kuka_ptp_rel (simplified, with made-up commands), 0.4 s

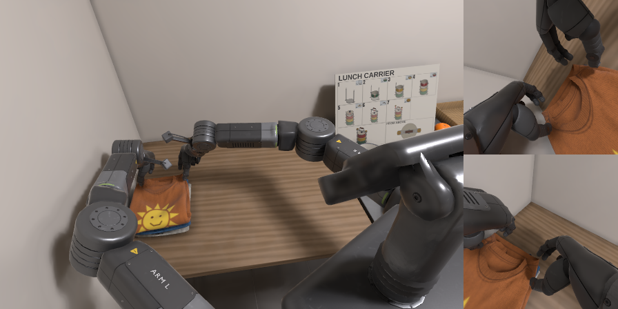R joints 93 4 -89 57 66 -64 85, 661 60 83, -6 40 -92, 93 -31 -19, 46, tips 15 16 124, 24 77 125, 6 77 126, -10 41 66, -22 39 59. L joints 107 19 -123 52 -70 40 163, 720 179 85, 12 27 -96, -76 64 8, 46, tips 15 -16 125, 24 -77 126, 6 -78 125, -10 -40 66, -22 -39 60. Torso joints 227. Base. Camera 30 249 764, 61 -38 -69, -56 -83 -4

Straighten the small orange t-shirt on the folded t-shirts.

R: PTP_REL {A1 -0.17, A2 -0.16, A3 0.26, A4 -0.43, A5 0.32, A6 0.16, A7 -0.25}
R: GRIP(45.6)
L: PTP_REL {A1 0.09, A2 -0.13, A3 -0.12, A4 -0.16, A5 0.01, A6 0.50, A7 -0.10}
